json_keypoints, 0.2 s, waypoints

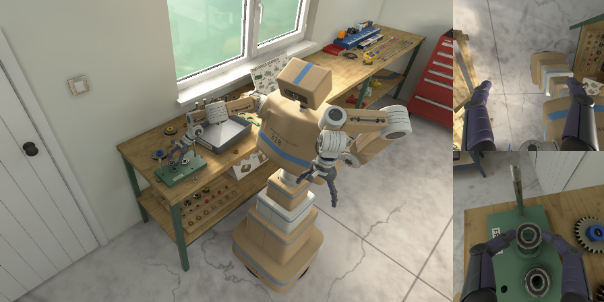R 461 -470 74, 62 -18 -76, -28 -96 0, 40, tips 0 -28 145, 0 29 146. L 329 282 366, 0 0 -100, 0 -100 0, 126, tips 0 75 146, 0 -74 147. Base. Camera 1025 539 1151, -52 -54 -66, -72 69 0
{"right": {"points": [386.4, -448.8, 166.1, 469.2, -441.4, 74.5, 452.2, -499.4, 74.5], "thumb": [0.0, -28.4, 145.4], "index": [0.0, 28.7, 146.2]}, "left": {"points": [329.1, 282.0, 486.2, 328.9, 208.9, 366.2, 328.9, 355.0, 366.1], "thumb": [0.0, 74.6, 146.0], "index": [0.0, -74.1, 146.5]}, "base": [0.0, 0.0, 0.000]}

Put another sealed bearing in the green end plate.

{"right": {"points": [380.6, -447.3, 157.6, 461.3, -447.2, 65.9, 448.3, -491.3, 66.0], "thumb": [0.0, -14.9, 141.7], "index": [0.0, 8.6, 140.0]}}
